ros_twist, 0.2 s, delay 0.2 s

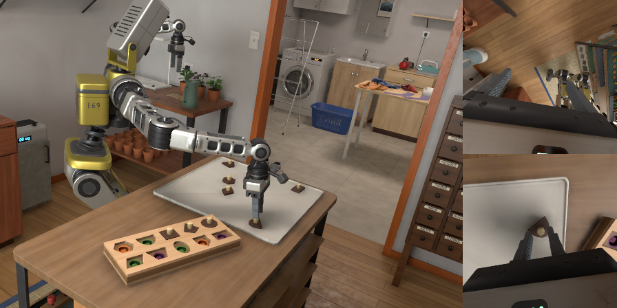R 381 -636 54, 10 -9 -99, -67 -74 0, 30. L 377 437 288, 0 0 -100, 0 -100 0, 110. Base. Camera -206 -1641 690, 39 84 -36, 92 -37 13

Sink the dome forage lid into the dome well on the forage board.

right_twist: {linear: {x: -0.004, y: 0.000, z: -0.031}, angular: {x: 0.00, y: 0.00, z: 0.00}}
right_gripper: {position: 0.030}
left_twist: {linear: {x: 0.000, y: 0.000, z: 0.000}, angular: {x: 0.00, y: 0.00, z: 0.00}}
left_gripper: {position: 0.110}
cmd_vel: {linear: {x: 0.000, y: 0.000}, angular: {z: 0.00}}
